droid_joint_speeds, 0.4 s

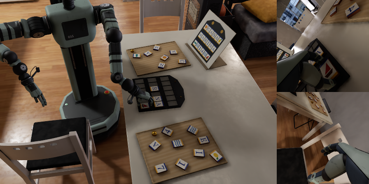R joints 151 78 21 128 43 12 -68, 427 -303 131, 0 0 -100, 94 34 0, 66, tips 13 0 105, 20 79 105, 5 79 105, -8 34 56. L joints 100 -8 10 60 52 -24 56, 596 255 21, 0 2 -100, -25 -97 -2, 53, tips 13 -7 105, 20 -72 106, 5 -72 105, -8 -36 46. Torso joints 686. Base. Camera 1476 -164 1170, -63 27 -73, 39 92 0

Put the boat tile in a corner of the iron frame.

[0.00, 0.00, 0.00, 0.00, 0.00, 0.00, 0.00, 0.17, 0.000, 0.000, 0.000, 0.000, 0.000, 0.000, 0.000, 0.000, 0.000, 0.000, 0.000, 0.000, 0.01, 0.01, 0.00, 0.01, 0.00, 0.00, 0.00, 0.29, 0.000, 0.014, 0.000, 0.000, -0.010, 0.000, 0.000, -0.010, 0.000, 0.000, 0.000, 0.000, 0.000, 0.000, 0.000, 0.000]
